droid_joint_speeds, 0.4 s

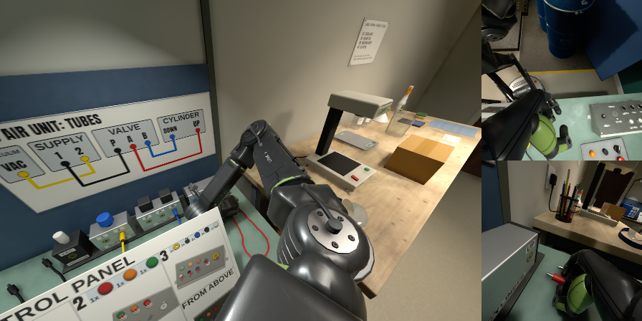R joints 93 51 -135 116 -122 101 17, 362 -404 1, 28 -30 -91, -43 -89 16, 7, tips 17 31 107, 18 63 108, 7 43 74, -10 40 66, -21 39 60. L joints 149 41 -128 109 119 -104 -123, 399 299 352, 56 39 -73, 82 -14 56, 12, tips 18 -28 106, 17 -66 108, 7 -44 74, -10 -40 66, -21 -39 60. Torso joints 442. Base. Head -56 36. Camera 71 -73 576, 45 -67 -59, -83 -56 0

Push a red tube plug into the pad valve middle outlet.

[0.00, 0.00, 0.00, 0.00, 0.00, 0.00, 0.00, 0.94, 0.000, -0.004, 0.000, -0.001, -0.006, 0.000, 0.000, 0.000, 0.000, 0.000, 0.000, 0.000, 0.000, 0.000, 0.000, 0.00, 0.00, 0.00, 0.00, 0.00, 0.00, 0.00, 0.88, 0.000, 0.000, 0.000, 0.000, 0.000, 0.000, 0.000, 0.000, 0.000, 0.000, 0.000, 0.000, 0.000, 0.000, 0.000, 0.000, 0.000, 0.000, 0.000, 0.00, 0.00]
